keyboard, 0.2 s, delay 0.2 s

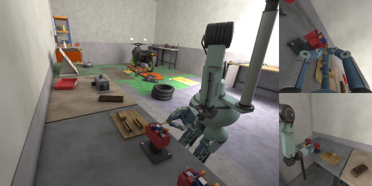R 145 320 476, -86 -3 -50, -42 -51 75, 4, tips 0 -10 146, 9 7 146, -7 5 145. Base. Camera 428, 2 38 92, 100 -4 0

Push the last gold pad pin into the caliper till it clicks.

> a4 s2 z12
